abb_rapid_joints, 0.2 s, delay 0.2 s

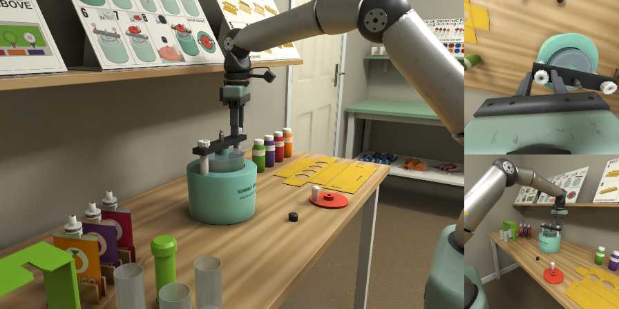R joints -13 36 -20 69 12 76 -24, 647 13 212, 0 0 -100, -31 95 0, 39. Torso joints 407. Camera 102 858 424, 53 -80 -27, -83 -55 0
MoveAbsJ [-13.1,36.1,-20.2,69.4,12.1,76.4,-24.3], vmax, fine, tool0;
g_MoveTo 38.7;
Set_torso [406.7];

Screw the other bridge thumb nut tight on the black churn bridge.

MoveAbsJ [-6.9,35.3,-9.5,69.2,5.8,76.0,-71.5], vmax, fine, tool0;
